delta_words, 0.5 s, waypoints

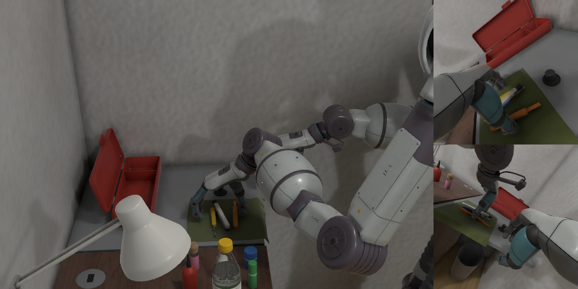R 138 984 1639, -37 93 0, -93 -37 0, 43, tips 22 26 153, 30 89 155, 6 90 155. L -25 1019 1501, -1 100 -1, 100 1 2, 102, tips 21 3 153, 30 -119 154, 5 -119 154. Base. Camera 1043, -2 47 88, 100 4 0

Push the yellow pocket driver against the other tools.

Rt500500500m500500500 L right 2 down 2 near 1 tipaway 0 close 9t500495500i500507500m500505500 B500500500
